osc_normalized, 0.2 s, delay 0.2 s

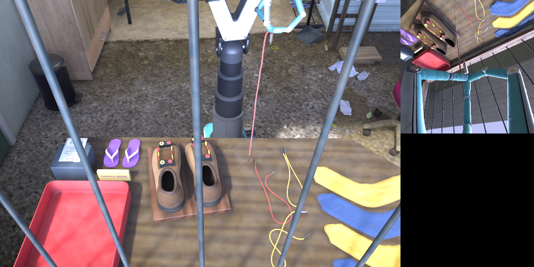R 508 -19 1329, 55 -27 -79, 81 39 43, 0, tips 0 -4 166, 3 4 167, -5 3 167. Base. Camera 1298 -305 1835, -69 8 -72, 14 99 -2

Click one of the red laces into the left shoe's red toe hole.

[-0.039, 0.075, -0.002, -0.003, 0.005, -0.003, 0.70, 0.000, 0.000, 0.000, 0.000, 0.000, 0.000, 0.000, 0.000, 0.000, 0.000, 0.000, 0.000]
